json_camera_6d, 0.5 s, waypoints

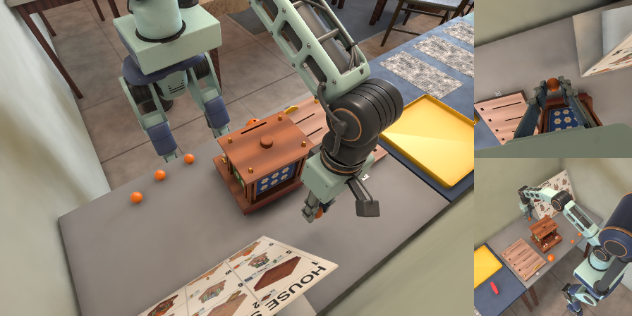R 170 108 551, 4 59 81, -84 46 -29, 30. Base. Camera 629, -4 -58 -81
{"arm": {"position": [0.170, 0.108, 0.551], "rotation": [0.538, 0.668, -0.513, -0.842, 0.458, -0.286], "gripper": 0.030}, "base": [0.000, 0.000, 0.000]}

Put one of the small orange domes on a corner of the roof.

{"arm": {"position": [0.156, -0.014, 0.541], "rotation": [0.539, 0.673, -0.507, -0.841, 0.458, -0.287], "gripper": 0.000}, "base": [0.000, 0.000, 0.000]}
